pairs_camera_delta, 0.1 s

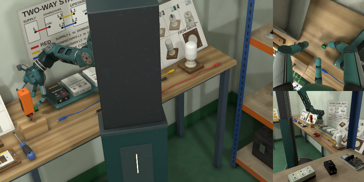R -470 35 1911, -23 87 44, 83 -6 56, 63, tips 0 -41 152, 34 20 152, -34 20 152. Base. Camera 1240, -6 -79 -61

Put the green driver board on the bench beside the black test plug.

position x=+0 y=+0 z=+0 rotation rx=+0.1 ry=+0.0 rz=+0.0 grip=+5 thumb thumb_x=+0 thumb_y=-2 thumb_z=+1 index index_x=+3 index_y=+1 index_z=+0 middle middle_x=-3 middle_y=+1 middle_z=+0 | base forward=+0 left=+0 turn_left=+0.0
